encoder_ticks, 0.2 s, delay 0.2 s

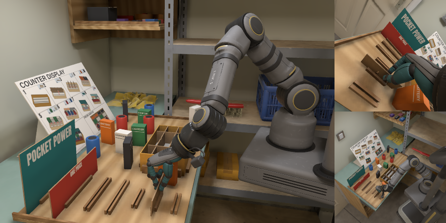R joints -26 40 48 110 -94 53 115, 325 399 50, 7 2 -100, 96 28 7, 0, tips 13 31 105, 14 42 105, 6 37 59. Torso joints 512. Base. Camera 5 933 461, 46 -83 -32, -87 -48 1
1754,2499,2589,3305,984,2649,3352,0,13,31,105,14,42,105,6,37,59,512,0,0,2048

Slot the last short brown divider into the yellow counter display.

1888,2341,2726,3289,1193,2641,3124,0,14,39,102,14,39,104,5,37,57,513,0,0,2048
